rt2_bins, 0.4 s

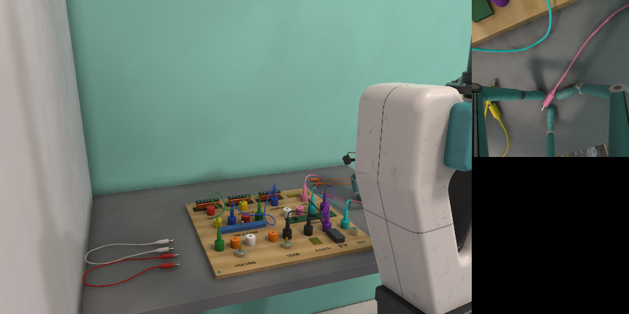R 531 -415 -21, -1 0 -100, 53 -85 -1, 25, tips 0 -19 167, 16 9 167, -16 10 167. Base. Camera -262 416 516, 86 -40 -31, -43 -90 -1

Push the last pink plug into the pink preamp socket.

0 128 128 128 128 128 128 231 128 132 128 125 126 128 131 126 128 128 128 128
